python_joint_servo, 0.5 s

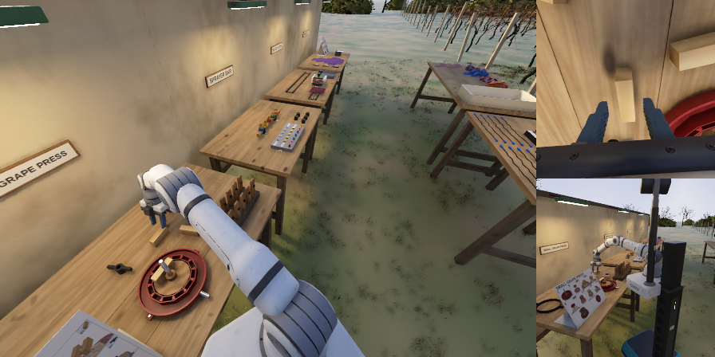R joints -17 71 52 15 63 59, 712 259 86, -16 20 -97, -76 -65 -1, 44. Torso joints 605. Base. Camera -4 108 844, 64 -38 -67, -50 -86 0
arm.servo_j([-0.304, 1.233, 0.915, 0.267, 1.105, 1.030])
arm.gripper.move(0.044)
torso.move(0.605)
base.move(0.000, 0.000, 0.000)

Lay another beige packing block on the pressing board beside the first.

arm.servo_j([-0.305, 1.307, 0.867, 0.270, 1.081, 1.015])
base.move(0.000, 0.000, -0.001)
